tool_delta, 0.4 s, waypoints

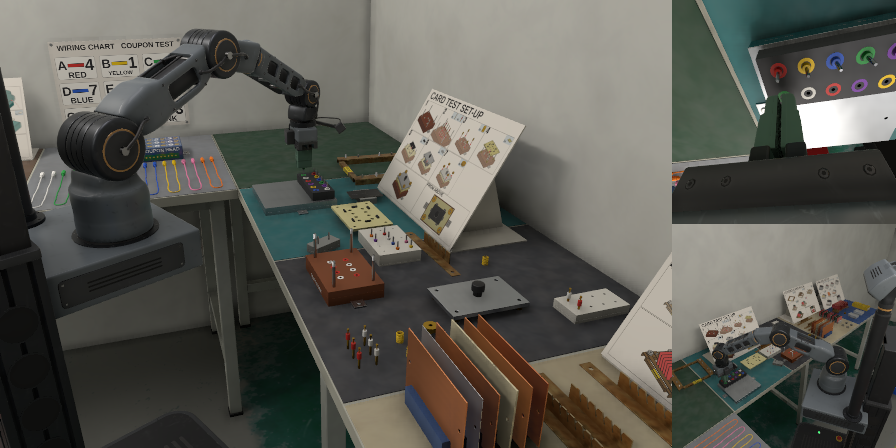R -90 479 1516, -1 100 0, 30 0 -95, 2. Base. Camera 557, 0 40 92, 100 1 0

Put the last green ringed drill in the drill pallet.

R500500511500499500498 B500500500
